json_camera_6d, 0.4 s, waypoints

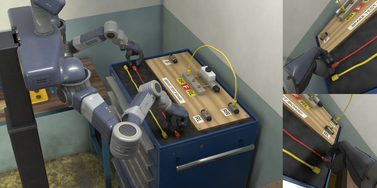R 144 138 1664, 5 87 49, 94 -21 28, 22, tips 15 29 124, 24 65 125, 6 65 125, -10 41 66, -22 39 59. L -37 -159 2083, -3 75 66, -94 20 -26, 21, tips 15 -28 125, 23 -65 125, 6 -65 125, -10 -40 66, -21 -39 59. Base. Camera 1124, -1 -81 -58
{"right": {"position": [0.144, 0.138, 1.664], "rotation": [-0.345, -0.447, 0.825, 0.937, -0.208, 0.279], "gripper": 0.022, "thumb": [0.015, 0.029, 0.124], "index": [0.024, 0.065, 0.125], "middle": [0.006, 0.065, 0.125], "ring": [-0.010, 0.041, 0.066], "little": [-0.022, 0.039, 0.059]}, "left": {"position": [-0.037, -0.159, 2.083], "rotation": [0.327, 0.634, -0.701, -0.944, 0.196, -0.263], "gripper": 0.021, "thumb": [0.015, -0.028, 0.125], "index": [0.023, -0.065, 0.125], "middle": [0.006, -0.065, 0.125], "ring": [-0.010, -0.040, 0.066], "little": [-0.021, -0.039, 0.059]}, "base": [0.000, 0.000, 0.000]}

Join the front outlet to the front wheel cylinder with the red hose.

{"right": {"position": [0.145, 0.160, 1.685], "rotation": [-0.361, -0.445, 0.820, 0.931, -0.217, 0.293], "gripper": 0.022, "thumb": [0.015, 0.029, 0.124], "index": [0.024, 0.064, 0.125], "middle": [0.006, 0.066, 0.125], "ring": [-0.010, 0.041, 0.066], "little": [-0.021, 0.039, 0.059]}, "left": {"position": [-0.031, -0.130, 2.094], "rotation": [0.320, 0.635, -0.703, -0.947, 0.192, -0.257], "gripper": 0.022, "thumb": [0.015, -0.029, 0.125], "index": [0.023, -0.065, 0.125], "middle": [0.006, -0.065, 0.125], "ring": [-0.010, -0.040, 0.066], "little": [-0.021, -0.039, 0.060]}, "base": [0.000, 0.000, 0.000]}
